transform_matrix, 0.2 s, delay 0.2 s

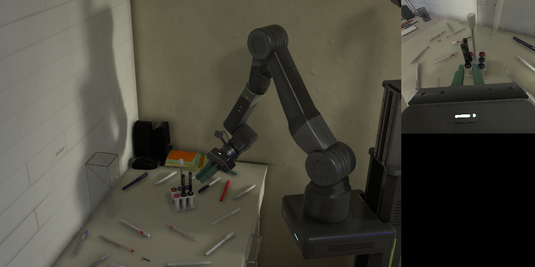R 442 -213 106, 80 35 -49, 36 -93 -7, 19. Base. Camera 630 1256 977, -12 -90 -43, -99 13 -1
matrix: 0.479 0.362 0.799 0.442 0.118 -0.929 0.350 -0.213 0.870 -0.073 -0.488 0.106; gripper: 0.019
base: 0.000 0.000 0.000

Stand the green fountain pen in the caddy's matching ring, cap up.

matrix: 0.468 0.043 0.883 0.412 -0.356 -0.905 0.233 -0.242 0.809 -0.423 -0.408 0.116; gripper: 0.031
